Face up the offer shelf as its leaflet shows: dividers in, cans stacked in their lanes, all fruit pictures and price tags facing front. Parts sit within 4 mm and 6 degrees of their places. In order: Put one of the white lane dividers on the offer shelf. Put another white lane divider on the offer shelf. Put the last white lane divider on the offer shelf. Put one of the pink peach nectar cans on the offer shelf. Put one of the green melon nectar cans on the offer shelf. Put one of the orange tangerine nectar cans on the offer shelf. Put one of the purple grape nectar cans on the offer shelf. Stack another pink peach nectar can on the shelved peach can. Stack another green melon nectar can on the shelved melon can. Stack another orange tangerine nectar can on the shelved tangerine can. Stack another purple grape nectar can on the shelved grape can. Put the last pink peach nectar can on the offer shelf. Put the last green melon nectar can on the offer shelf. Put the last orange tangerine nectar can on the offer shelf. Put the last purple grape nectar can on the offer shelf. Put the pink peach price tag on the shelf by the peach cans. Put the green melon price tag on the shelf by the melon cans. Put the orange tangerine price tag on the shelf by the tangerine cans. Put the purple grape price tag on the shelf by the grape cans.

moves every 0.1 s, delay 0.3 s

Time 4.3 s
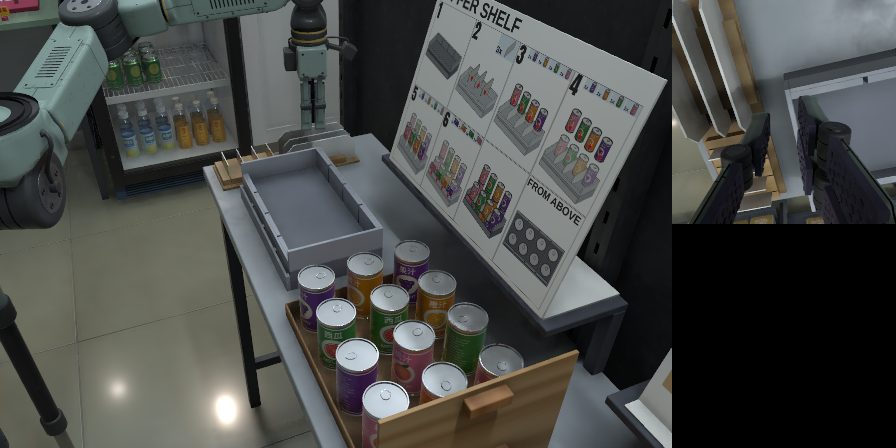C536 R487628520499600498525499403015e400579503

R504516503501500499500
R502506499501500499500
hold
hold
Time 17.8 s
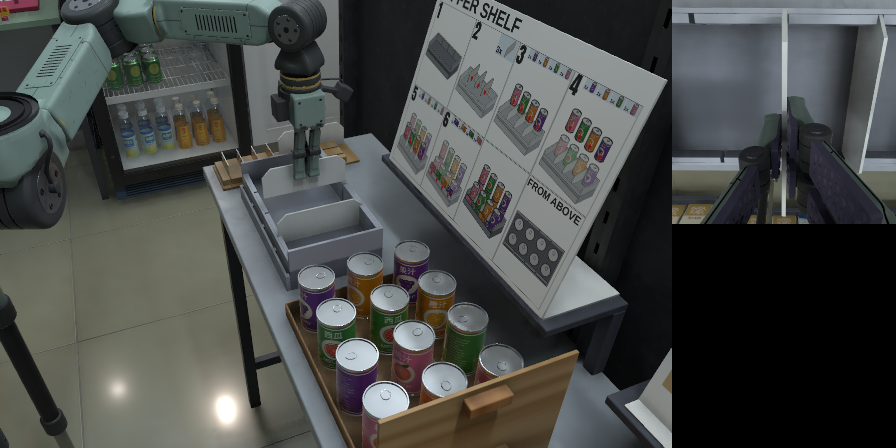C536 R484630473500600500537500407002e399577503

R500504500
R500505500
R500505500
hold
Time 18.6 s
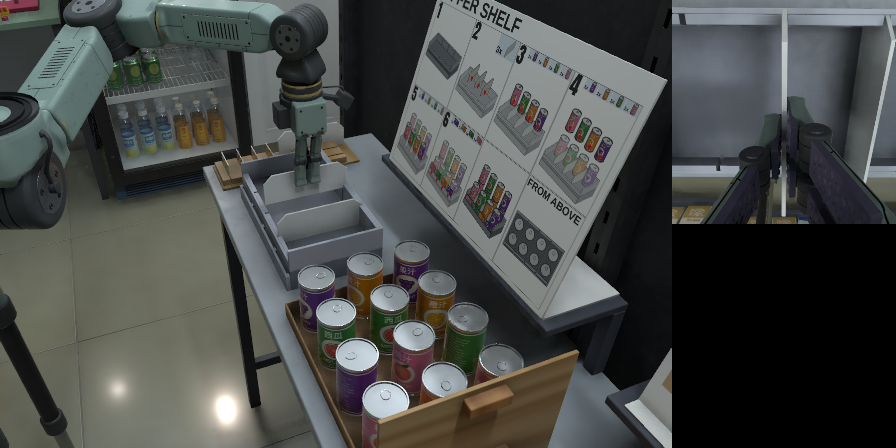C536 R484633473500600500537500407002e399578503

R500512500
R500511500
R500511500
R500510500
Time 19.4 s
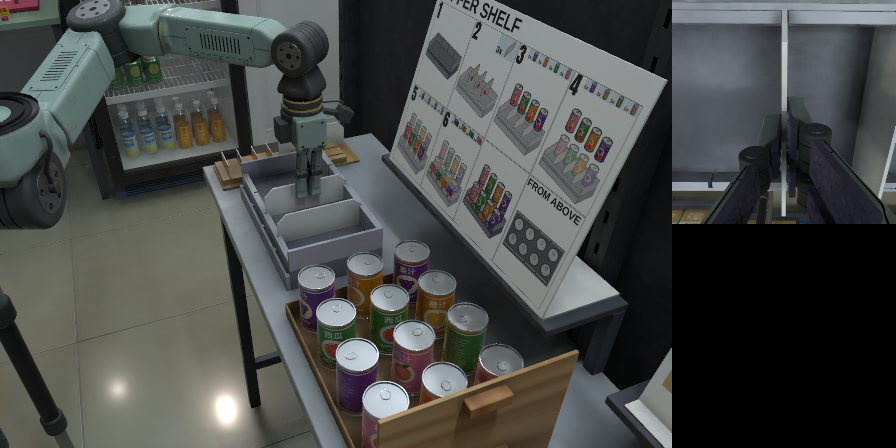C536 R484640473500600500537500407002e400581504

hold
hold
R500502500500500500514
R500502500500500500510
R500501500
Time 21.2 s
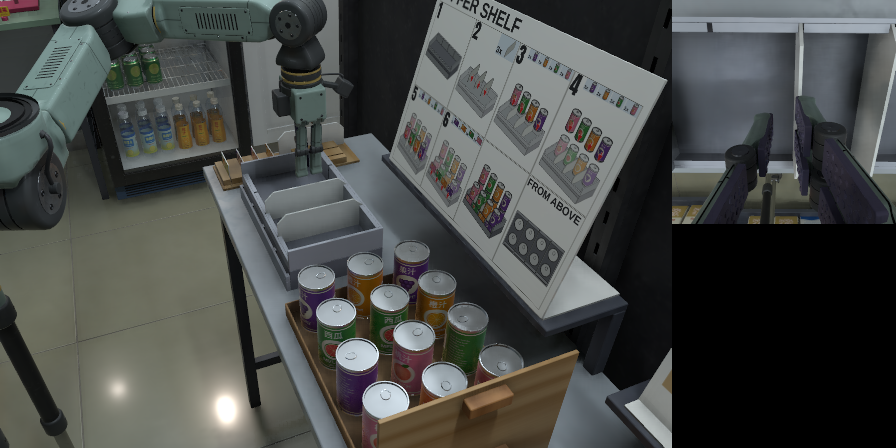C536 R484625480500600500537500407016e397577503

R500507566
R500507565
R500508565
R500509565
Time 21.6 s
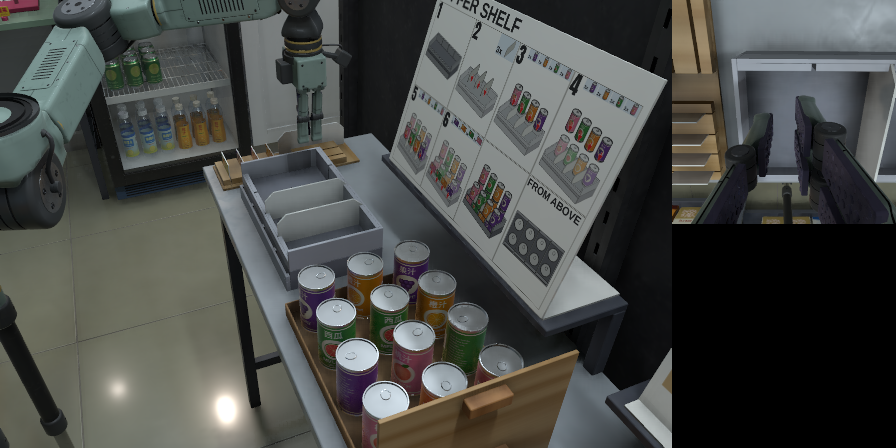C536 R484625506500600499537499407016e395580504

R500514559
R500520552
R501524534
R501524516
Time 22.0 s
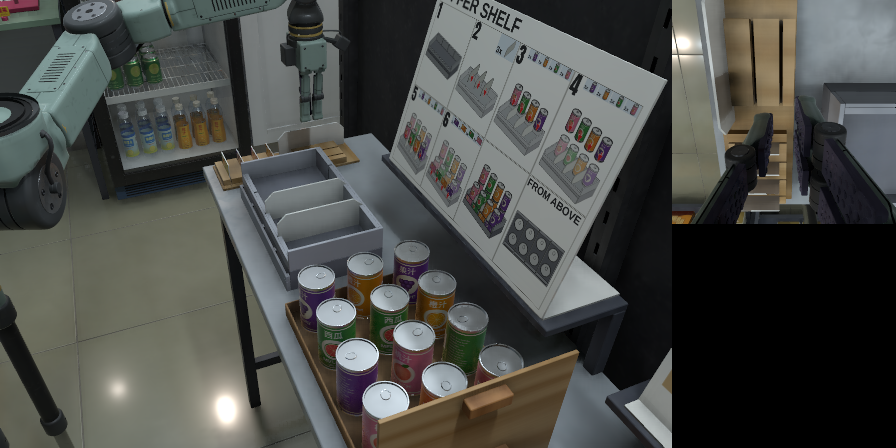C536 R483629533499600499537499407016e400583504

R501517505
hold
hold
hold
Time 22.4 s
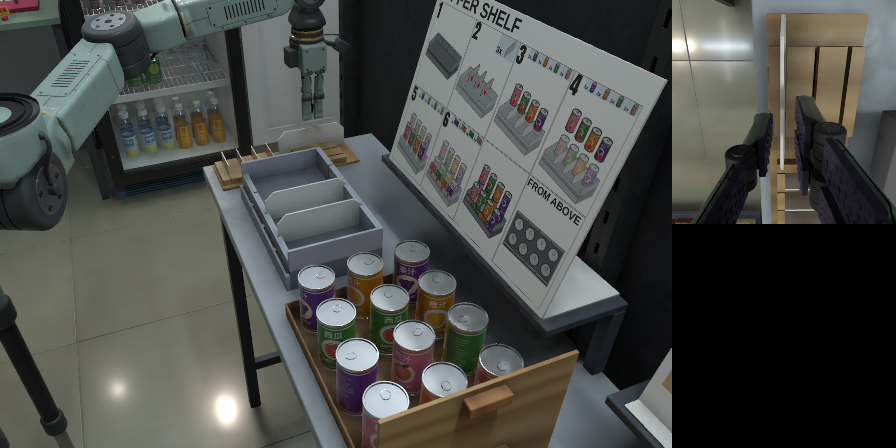C536 R483638545500600499537499407016e403588505

hold
R500512500
R500523500
R500527500
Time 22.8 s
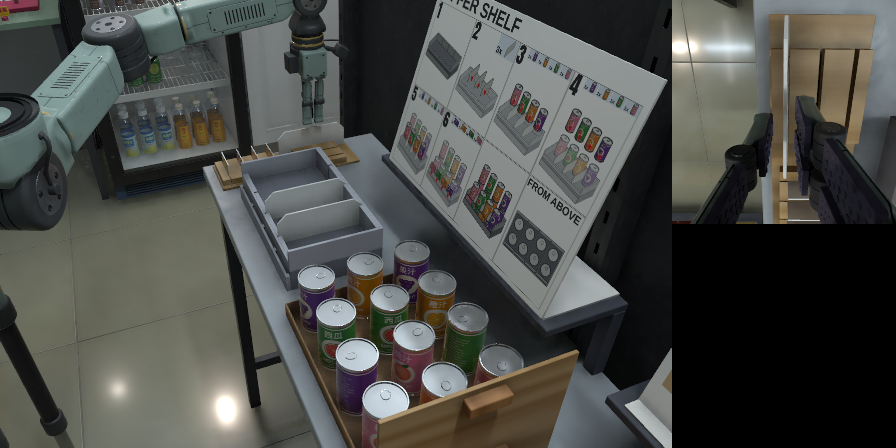C536 R483639545500600500537500407016e403588505

R500521500500500500484
R499514499
R499507500
hold
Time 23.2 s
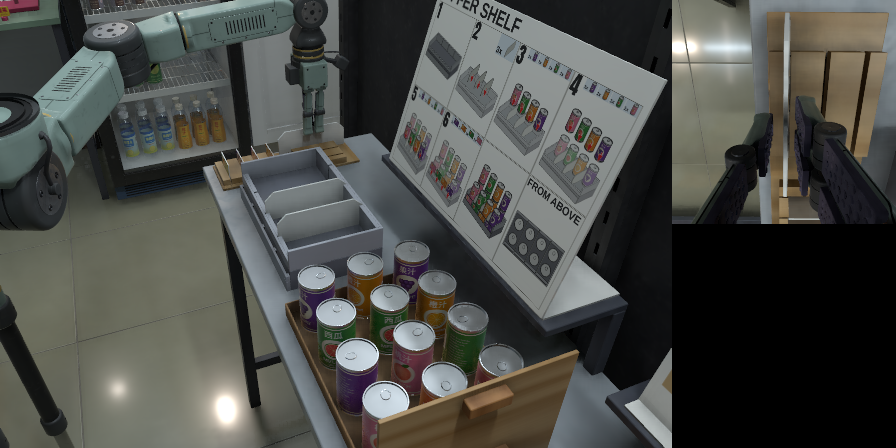C536 R483647545500600500537500407016e402593506

R500500500
hold
hold
hold
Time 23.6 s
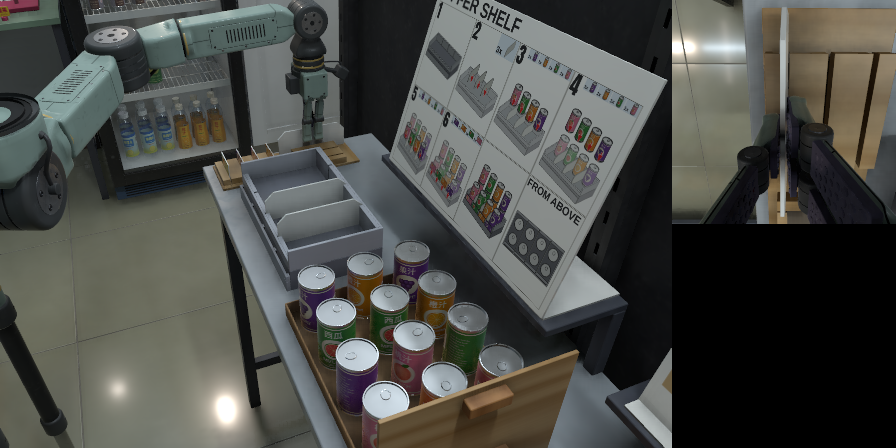C536 R483650544500600500537500407002e402594506

hold
R500486502
R499472499
R497463488
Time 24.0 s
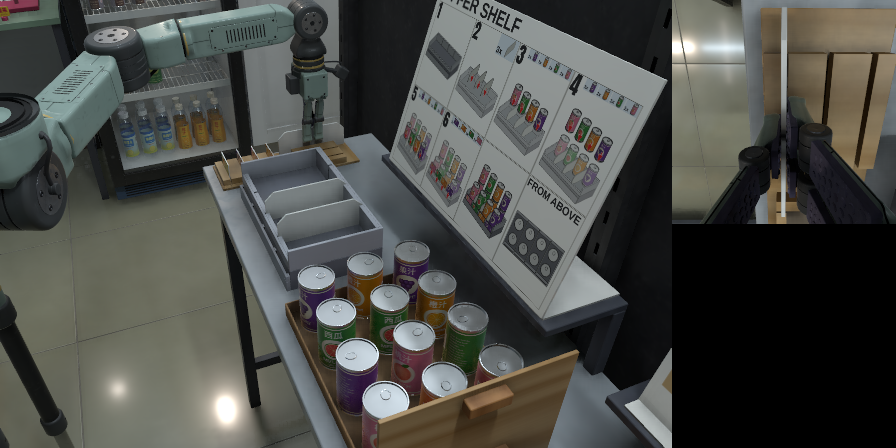C536 R483650544500600499537500407002e402594506

R496464473
R495470457
R494477446
R493481441e481490499
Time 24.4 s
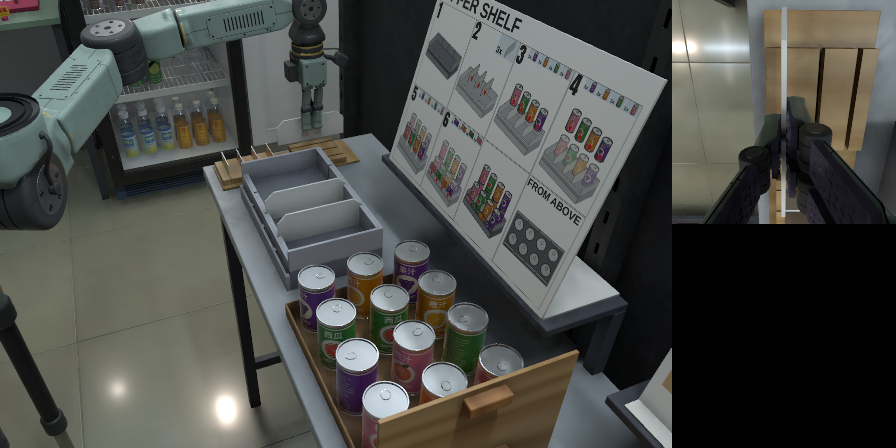C536 R483639541500600500537500407002e399587505

R493483440e485492499
R493485441
R493486441
R493492445
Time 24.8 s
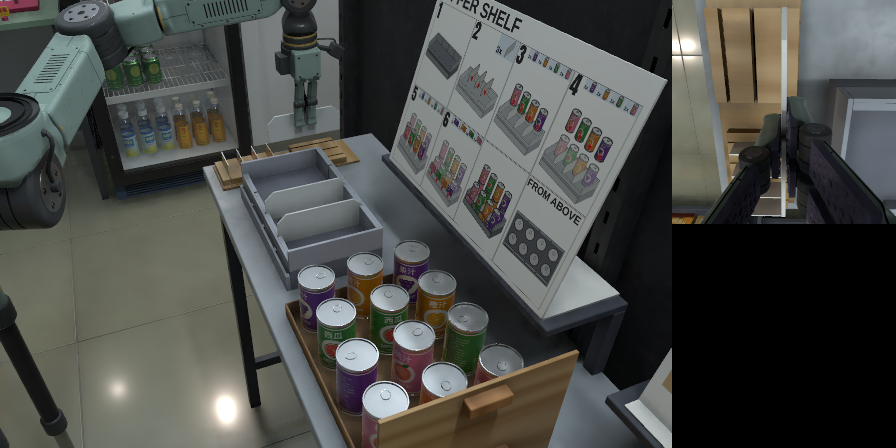C536 R480629520500600501537501407002e391582505

R494500450
R497510466
R499516483
R500513495
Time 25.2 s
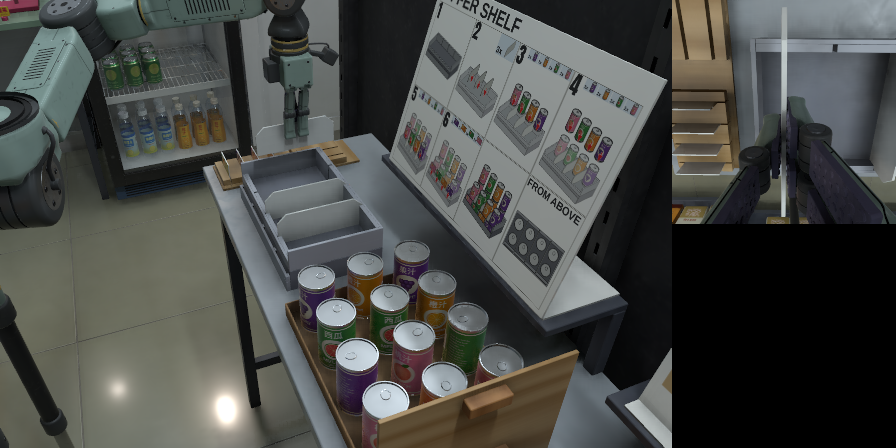C536 R478625496500600501537501407002e389578504

hold
hold
hold
R500501499
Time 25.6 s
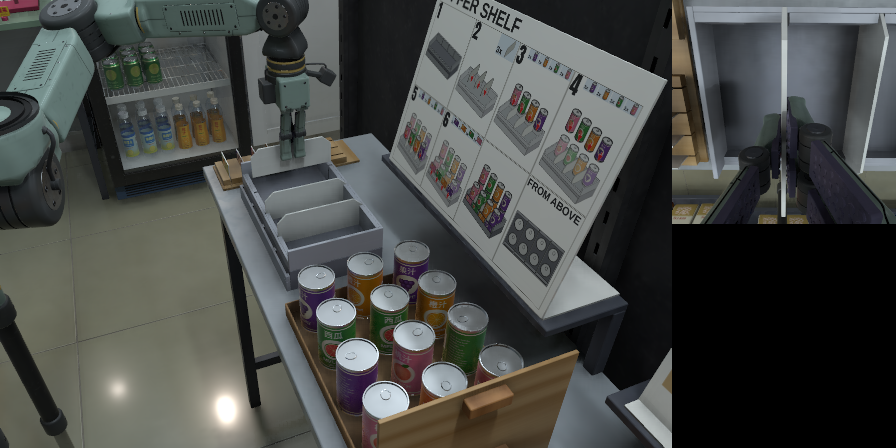C536 R477630489500600500537500407002e389580504

R500503499
R500505499
R500506500
R500505500
R500504500
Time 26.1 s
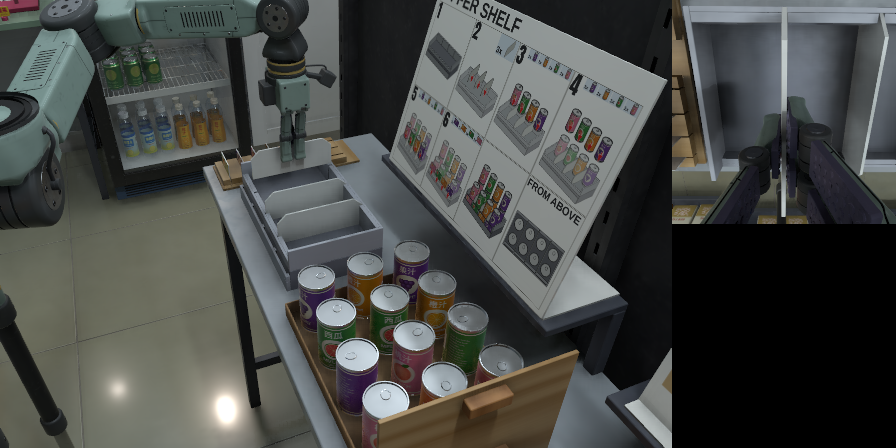C536 R477631489500600500537500407002e389580504

R500503500
hold
hold
hold
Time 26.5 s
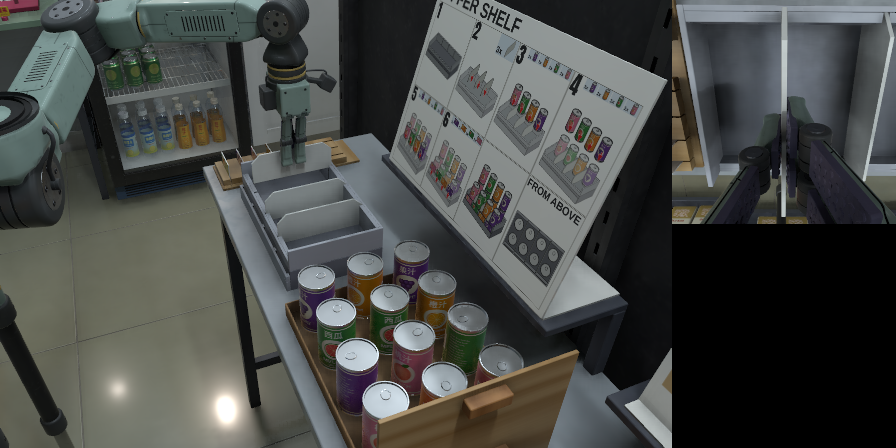C536 R477633489500600500537500407002e389581504

R500504500
R500509500
R500512500
R500511500
R500511500
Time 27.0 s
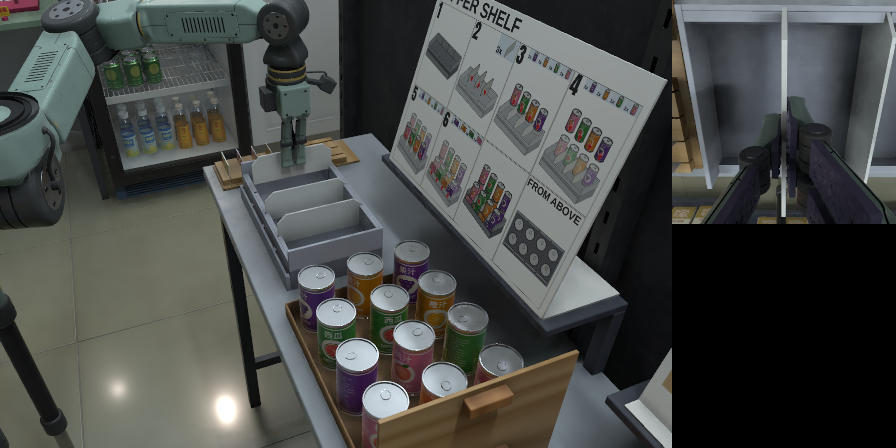C536 R477634489500600500537500407002e389582505

R500510500
R500509500
R500506500
R500504500
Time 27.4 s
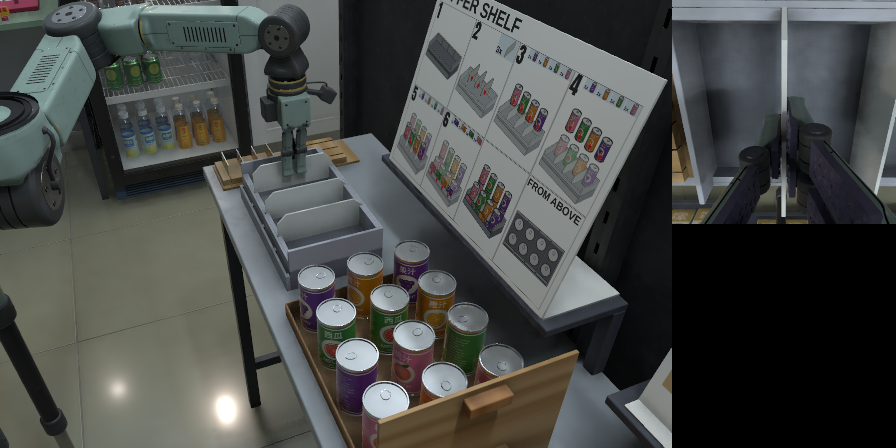C536 R477639489500600500537500407002e389584505

R500503500
hold
hold
R500501500500500500514
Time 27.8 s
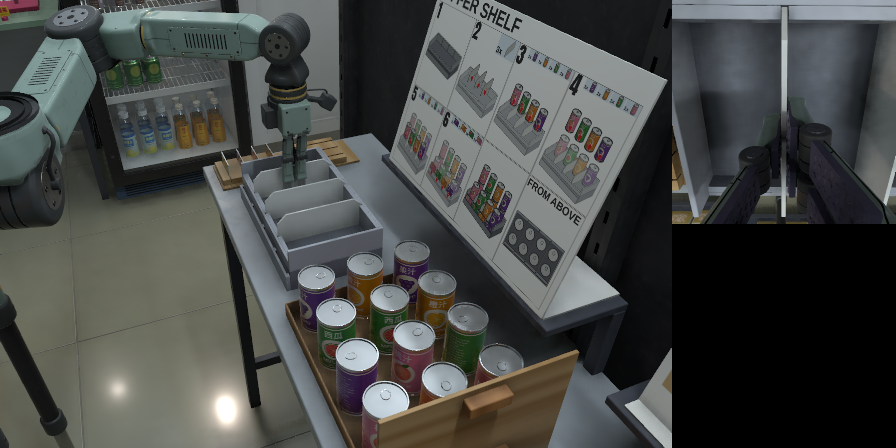C536 R477641489500600500537500407002e389585505

R500501500500500500510
hold
hold
hold
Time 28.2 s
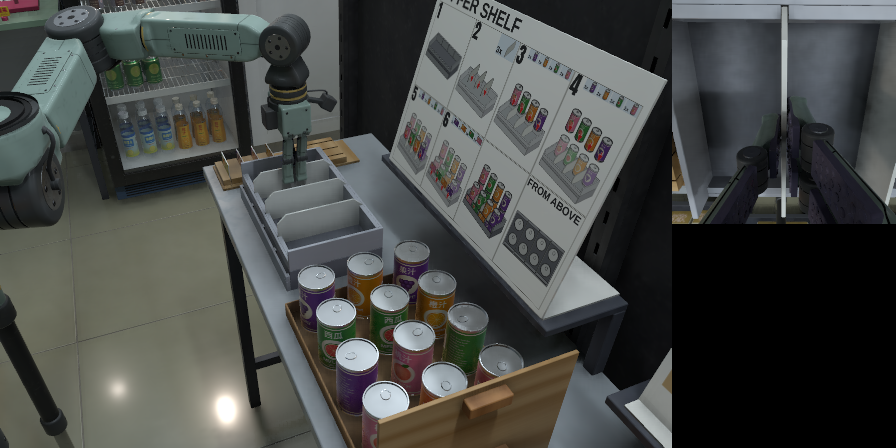C536 R477641489500600500537500407011e389585505

hold
R500484500
R500467499500501500500
R503453491500507500500
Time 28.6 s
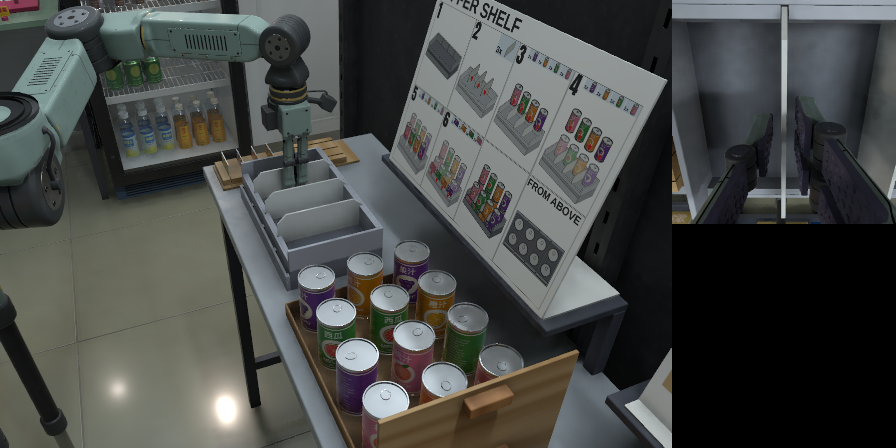C536 R477641489500600500537500407016e389585505

R508451481500514500500
R515462465500520500500
R520479452500522500507
R524493443500524500500
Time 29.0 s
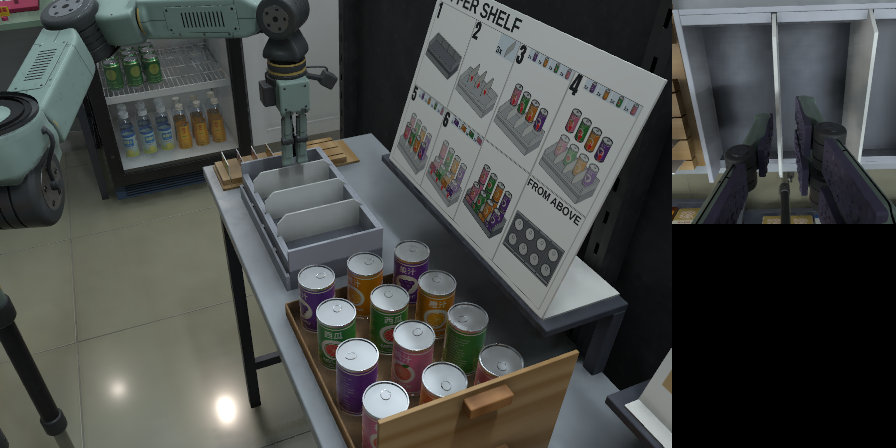C536 R479624485500600500528500404016e391577503

R524501442500525500513e546502493
R525505441499527500500
R525506442499527500508
R524505441500528500500
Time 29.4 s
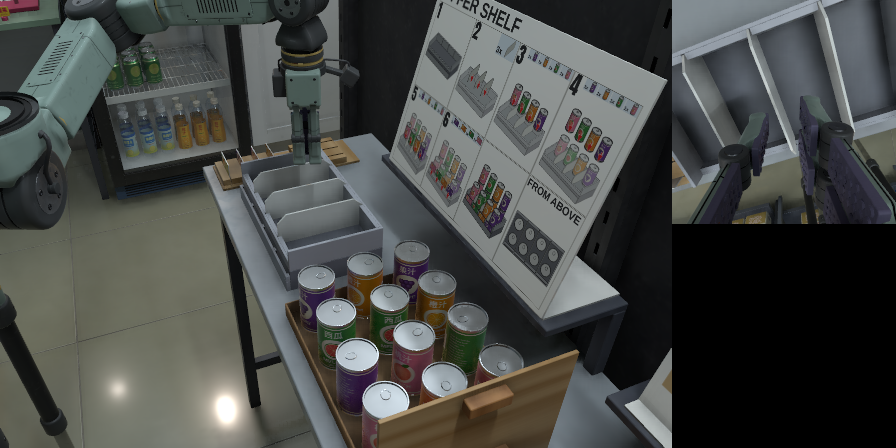C536 R488619464500600500494500400029e407574501

R524505441500528500511
R524505442499528500500
R525505440499529499511
R524505442499527499500
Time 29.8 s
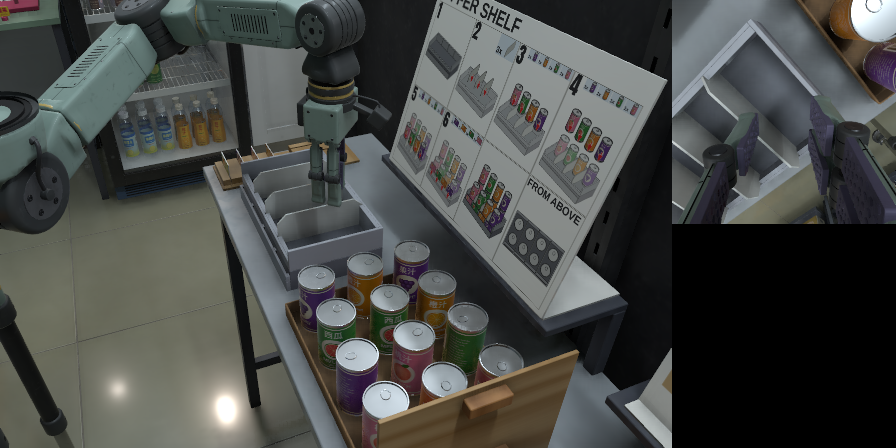C536 R500622436499600500450500413043e429575494

R524505441499526499511
R525505441500525500500
R525506441500525499511
R525507442499522499500
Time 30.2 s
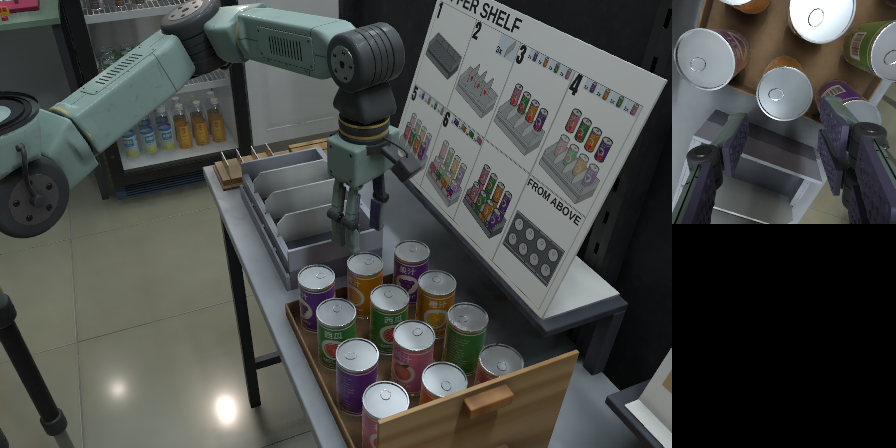C536 R509624415499600500424499435055e449577481

R522508447499519499500
R517511460500514499500
R511512475500509499500
R506508489499504499500
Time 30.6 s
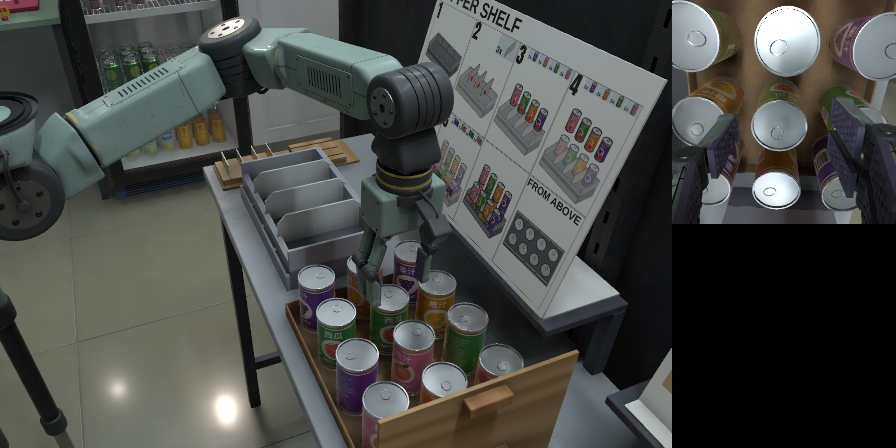C536 R519626391499600500407499463065e465579461

hold
hold
hold
R500500500500500500500
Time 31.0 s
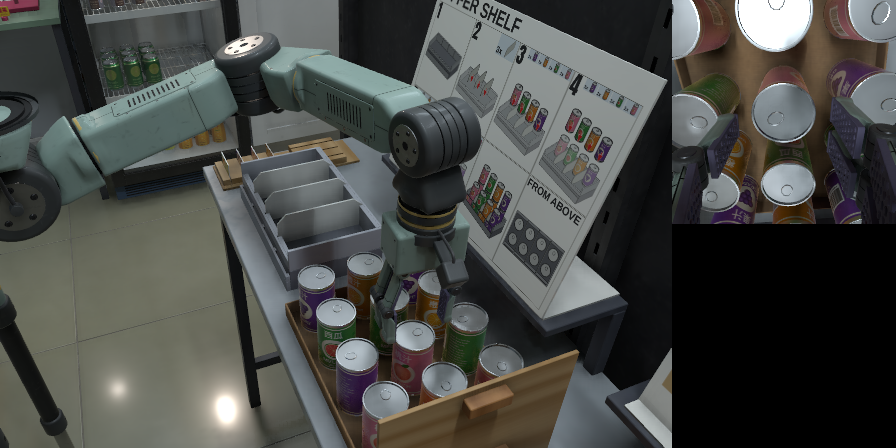C536 R522630384500600500404500471065e469581456

hold
R500507500
R500519500
R500526500
R500525499
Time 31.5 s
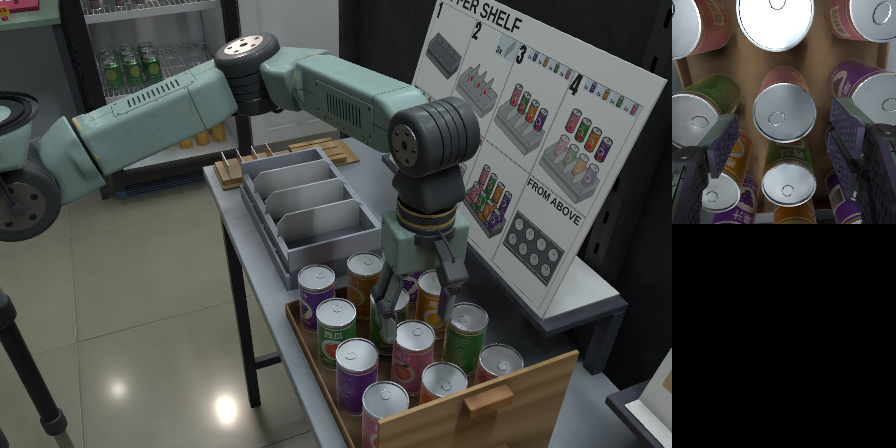C536 R522631384500600500404500471065e469581456

R500518500
R500511500
R500505500500501500478
R500502500500502500500
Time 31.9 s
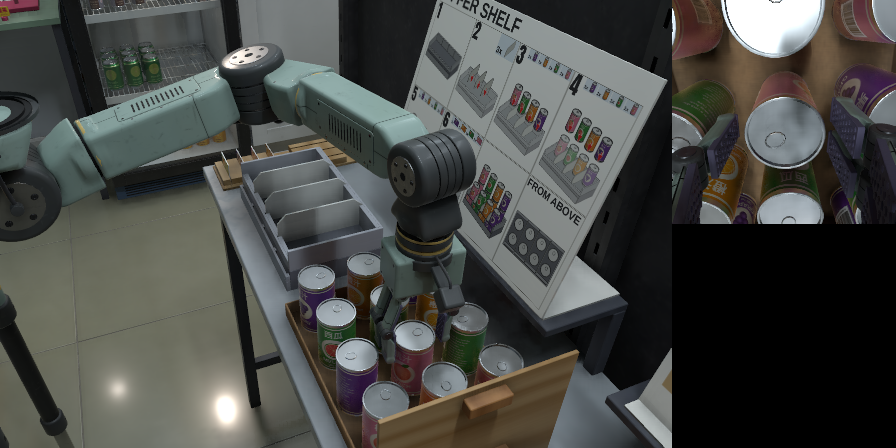C536 R522640384500600500404500471065e470586457

hold
hold
hold
hold
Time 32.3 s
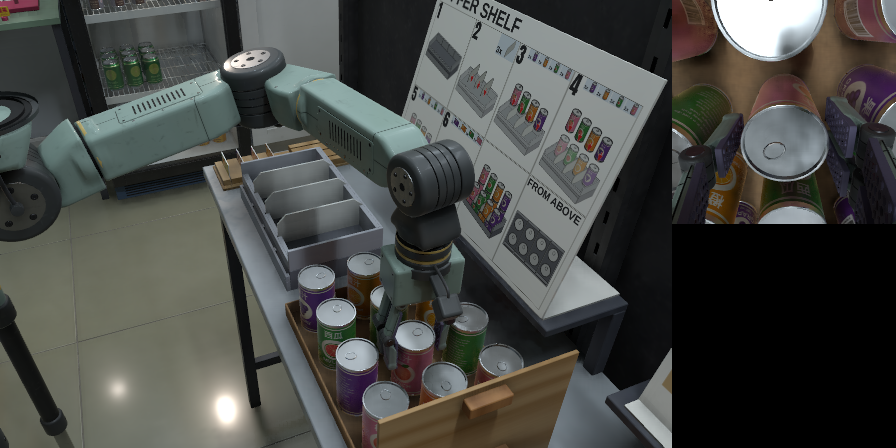C536 R522642384500600500404500473051e470586457

hold
R500483500500501500490
R500464500
R500447500500502500500
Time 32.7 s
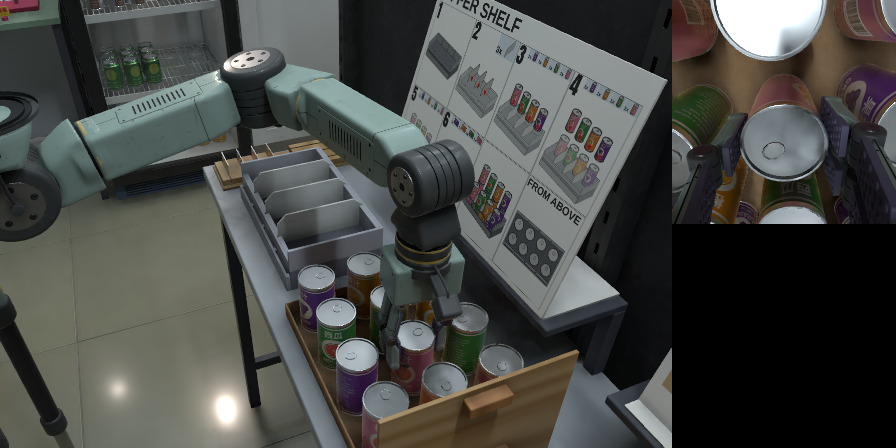C536 R522642384500600500404500473051e470586457

R499441502500503500500e496476493
R494450511500504500500
R487465523500504500500
R479479542500504500500
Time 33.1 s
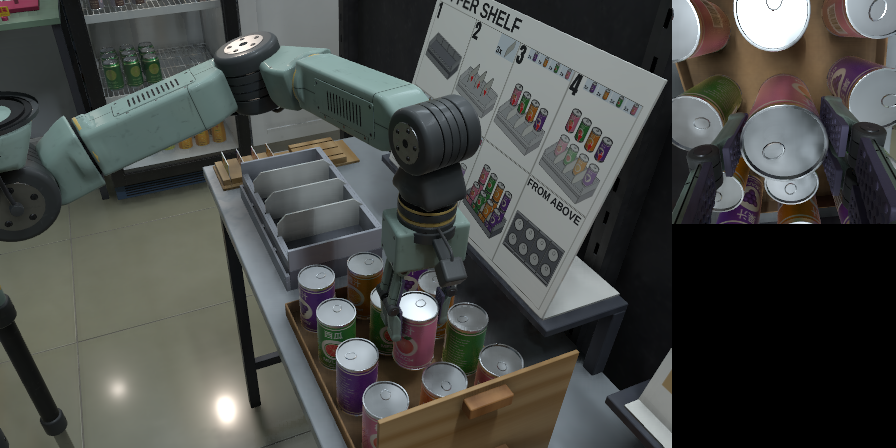C536 R522623384500600500403500476051e468578455

R473489554500505500500
R470496560500506500500
R469499561500507501500e457500549
R470500560500507501500e452495544
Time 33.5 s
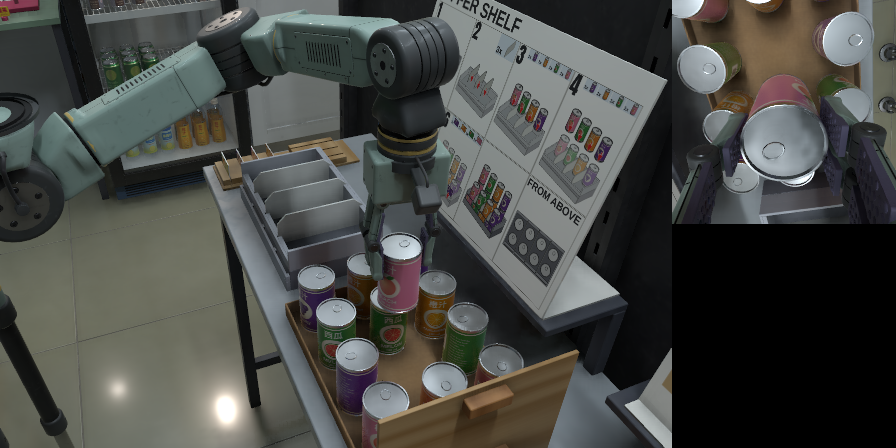C536 R514612399501600500402501482051e459574468

R470500561501507501500e451500540
R469500561501507501500e449502536
R470500561500507501500e444497531
R469500562500507501500e442500528
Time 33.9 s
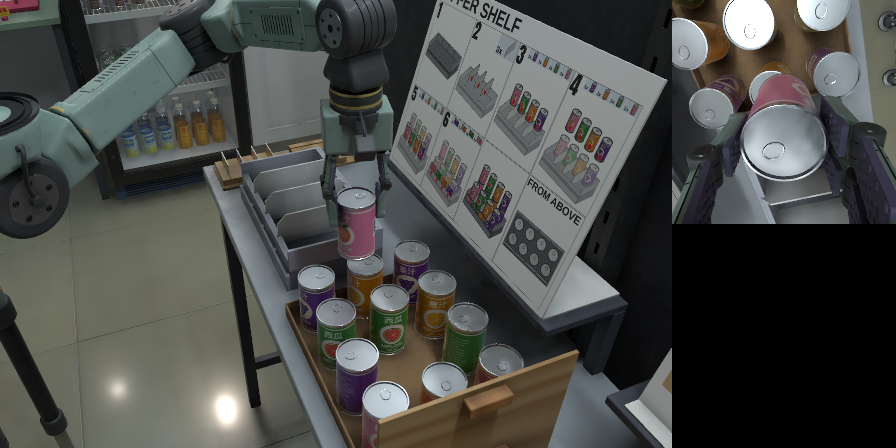C536 R501612425501600500400501492051e439574487

R469500561500507501500e443500522
R470500561500507501500e442499517
R470499562501507500500e443500513
R470500563501507500500e444498508
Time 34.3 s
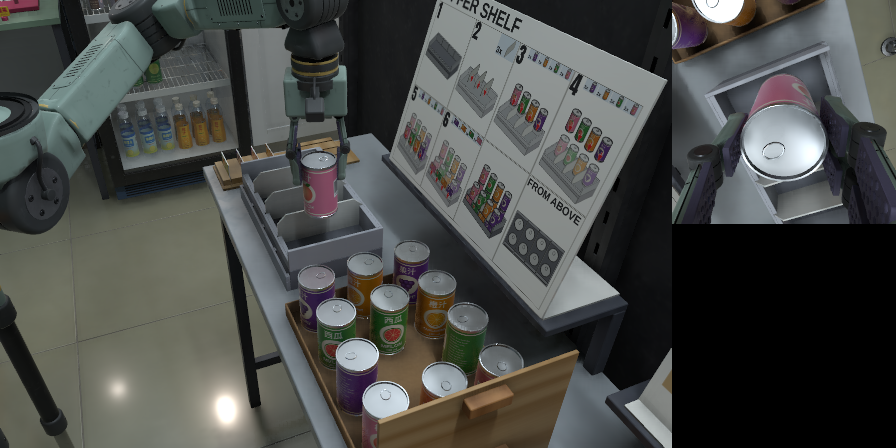C536 R488612449500600499400500502051e416575499

R474500562500507500500e452499504
R482500564500506501500e465499501
R493500562501505501500e478495498
R510503553501505500500e500497499
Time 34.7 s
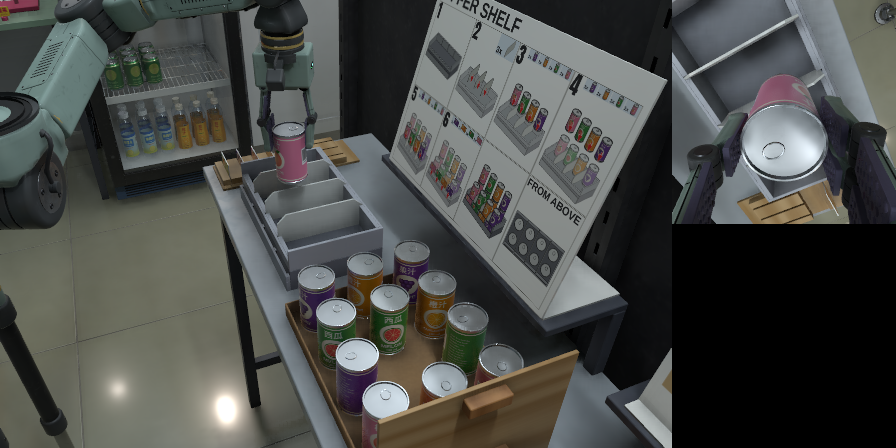C536 R476612475500600499401501512051e392574503

R524508541501504500500e518503501
R525523526501504500500e520512504
R517536514e512518505
R508538504501501499500e502518505
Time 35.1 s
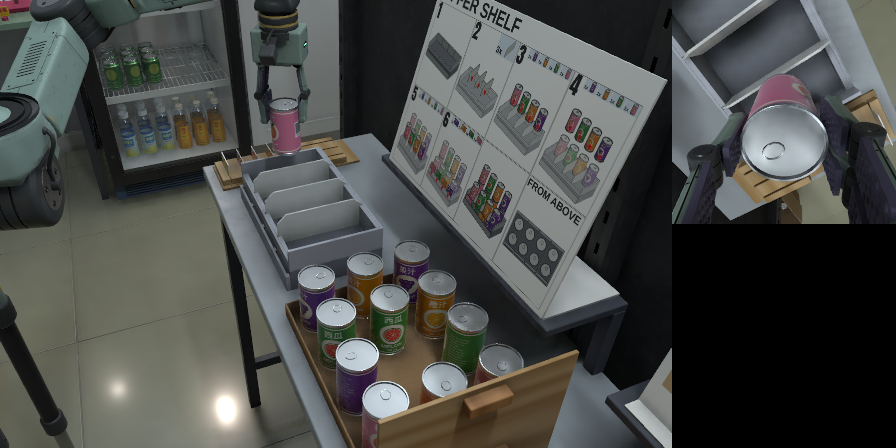C536 R477614497499600499402500519051e390575503

R503531500
R501517499
R501506499
hold
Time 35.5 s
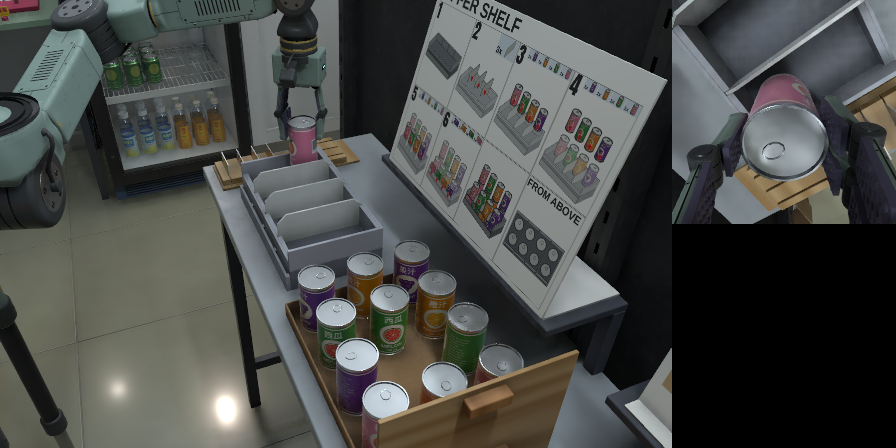C536 R482628501500600500402500522051e393581504

hold
R500503500
R500506500
R500507499
R500505499
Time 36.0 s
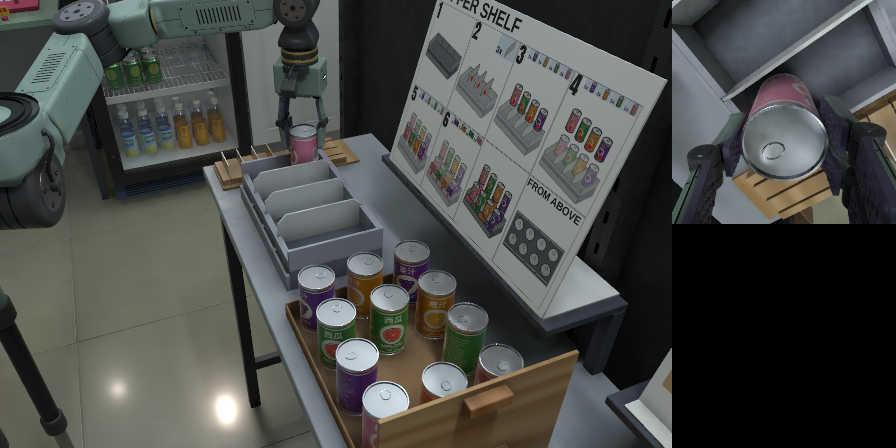C536 R482630501500600500402500522051e393582505

hold
R500501500500500500514
R500501500500500500513
hold
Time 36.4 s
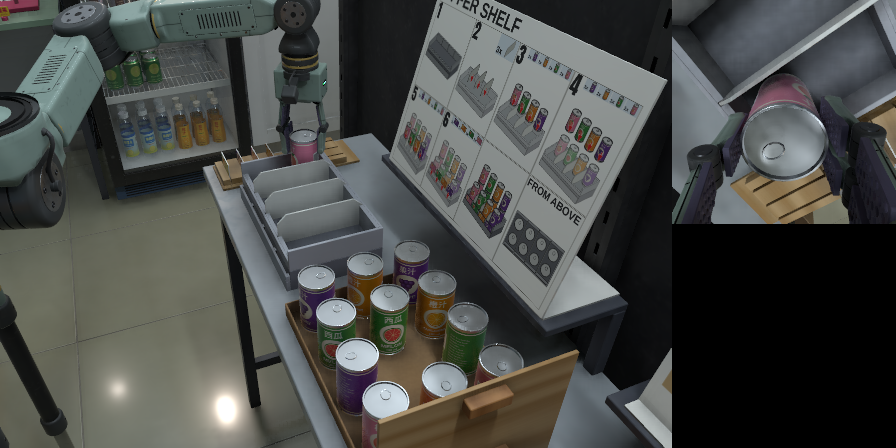C536 R482633501500600500402500522051e393584505

hold
hold
hold
R500484500
